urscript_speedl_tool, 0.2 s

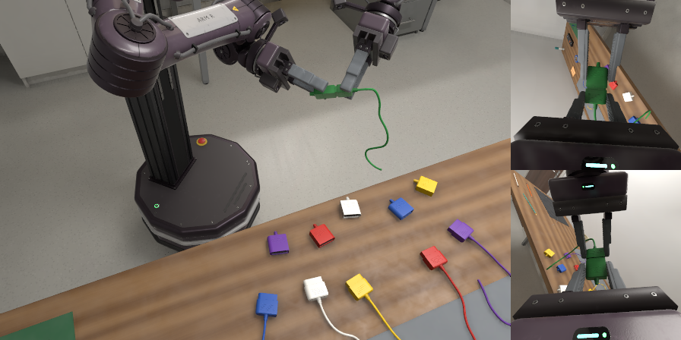R 127 469 572, 82 8 -57, -28 -80 -52, 38. L 174 459 561, -42 60 -68, 29 80 52, 38. Camera 710, 0 78 62, 100 -1 0

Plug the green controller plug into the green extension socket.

speedl(in_tool([0.000, 0.000, 0.000, 0.00, 0.00, 0.00]), a=5) # right
rq_move(190) # right
speedl(in_tool([0.022, 0.005, 0.015, 0.01, 0.01, -0.01]), a=5) # left
rq_move(255) # left
